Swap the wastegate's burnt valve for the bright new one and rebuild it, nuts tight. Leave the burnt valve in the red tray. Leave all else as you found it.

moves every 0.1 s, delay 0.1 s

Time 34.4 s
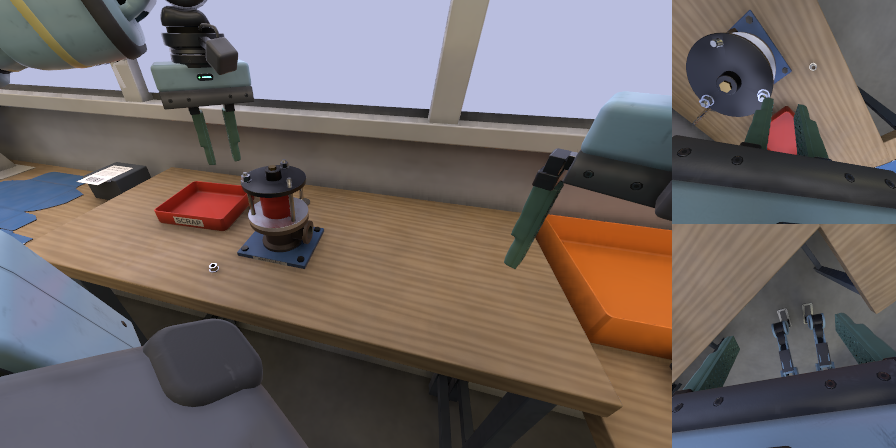C535 R549541284499600500569501428110e587504219 L458542353499600500403499475025e394510320

L508518509500553499500
L502515503500534500500
L500505500500513500500
hold
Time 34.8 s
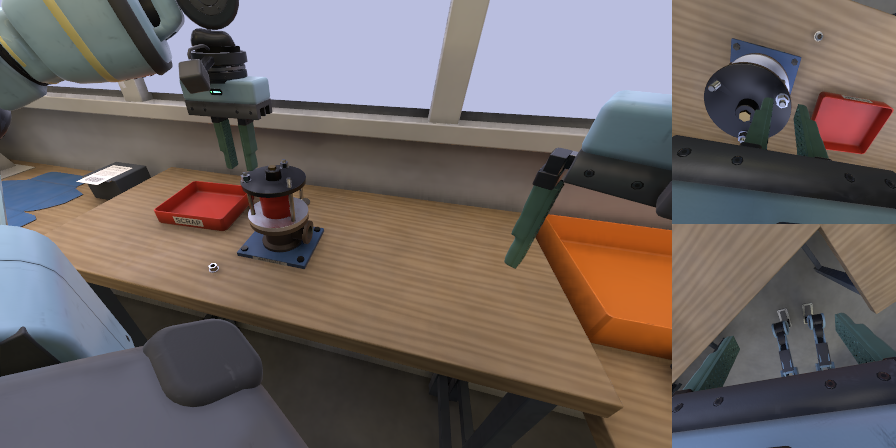C535 R549540284499600500569501428110e587504219 L461547355500600500404500527025e395514323

hold
L501503500500500500497
L501506500
L501508500
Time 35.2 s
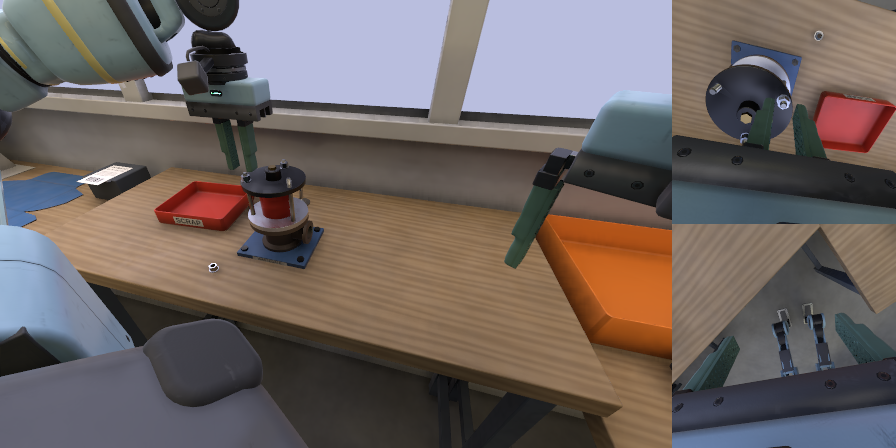C535 R549541284499600500569501428110e587504219 L461548355500600500404500527022e395515323

L500509500
L500509500
L500507500500500500478
hold
